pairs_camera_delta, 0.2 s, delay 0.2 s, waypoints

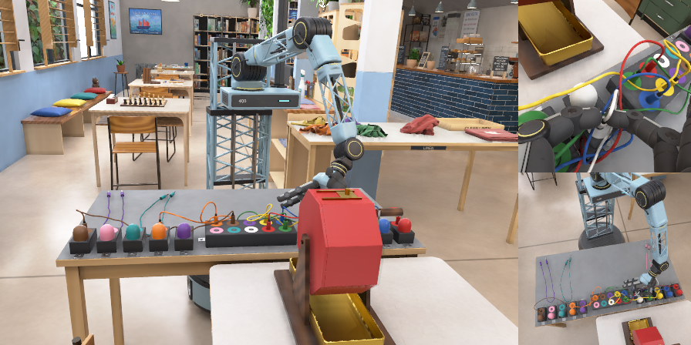R 175 148 1334, -50 81 -32, -83 -34 44, 3, tips 0 -16 157, 30 118 163, 0 10 159, -30 120 161. Base. Camera 614, 4 -95 -31

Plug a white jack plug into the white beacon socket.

position x=-1 y=+17 z=+7 rotation rx=+0.2 ry=-0.1 rz=+0.1 grip=-3 thumb thumb_x=+0 thumb_y=+23 thumb_z=-16 index index_x=+0 index_y=-13 index_z=+8 middle middle_x=+0 middle_y=-34 middle_z=-26 ring ring_x=+0 ring_y=-12 ring_z=+9 | base forward=+0 left=+0 turn_left=+0.0
